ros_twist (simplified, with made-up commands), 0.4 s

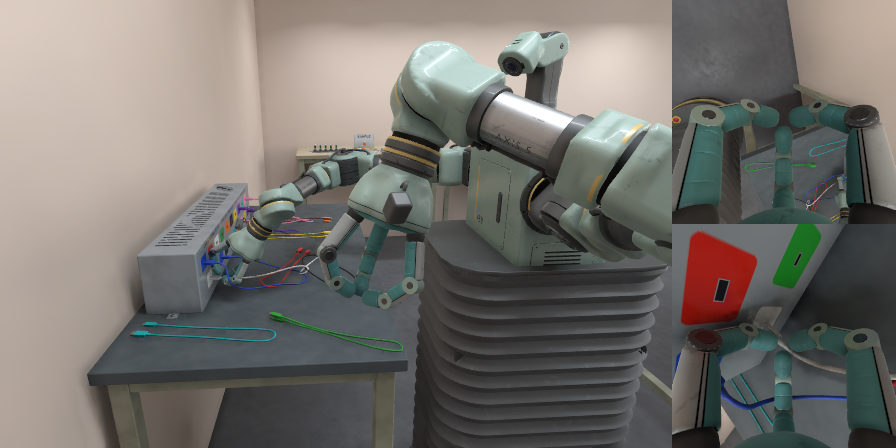R 710 -149 47, 63 -1 -78, -78 2 -63, 13, tips 0 -16 132, 13 7 132, -12 6 132. L 420 410 268, 35 13 -93, 87 32 38, 12, tips 0 14 132, 12 -7 132, -12 -7 133. Base. Camera 459 829 487, -4 -95 -30, -100 4 -2

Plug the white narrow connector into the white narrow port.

right_twist: {linear: {x: -0.027, y: 0.000, z: 0.043}, angular: {x: 0.00, y: 0.00, z: 0.00}}
right_gripper: {position: 0.021}
right_thumb: {thumb_x: 0.000, thumb_y: 0.000, thumb_z: 0.000}
right_index: {index_x: -0.004, index_y: -0.003, index_z: -0.001}
right_middle: {middle_x: -0.005, middle_y: 0.003, middle_z: -0.001}
left_twist: {linear: {x: 0.000, y: 0.000, z: 0.000}, angular: {x: 0.00, y: 0.00, z: 0.00}}
left_gripper: {position: 0.013}
left_thumb: {thumb_x: 0.000, thumb_y: 0.000, thumb_z: 0.000}
left_index: {index_x: 0.000, index_y: 0.000, index_z: 0.000}
left_middle: {middle_x: 0.000, middle_y: 0.000, middle_z: 0.000}
cmd_vel: {linear: {x: 0.000, y: 0.000}, angular: {z: 0.000}}
